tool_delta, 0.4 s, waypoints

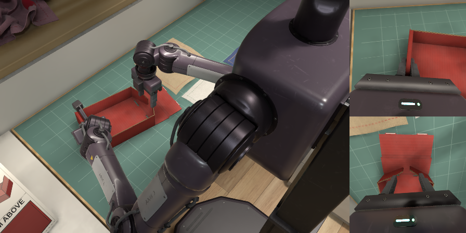R -74 914 788, -1 100 -1, 65 0 -76, 60. L -277 954 664, -36 79 49, 81 0 59, 10. Base. Camera 979, 2 79 61, 100 -3 0

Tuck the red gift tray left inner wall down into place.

R499500503500500500501 L489499512499504501498 B500500500
